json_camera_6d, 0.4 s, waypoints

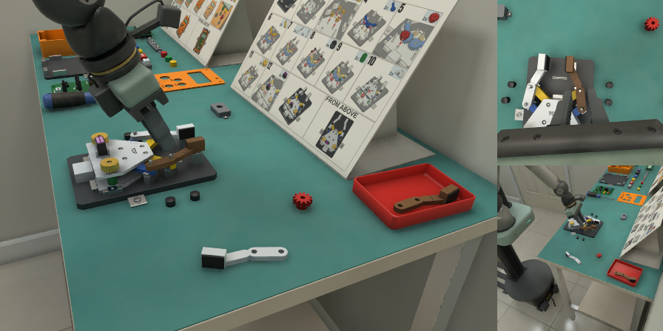R -122 -40 610, 32 67 67, 56 44 -70, 23. Camera 363, 3 -85 -52
{"arm": {"position": [-0.122, -0.040, 0.610], "rotation": [0.767, -0.597, 0.234, 0.558, 0.443, -0.702], "gripper": 0.023}}

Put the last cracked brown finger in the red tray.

{"arm": {"position": [-0.123, -0.015, 0.626], "rotation": [0.768, -0.596, 0.234, 0.558, 0.443, -0.702], "gripper": 0.023}}
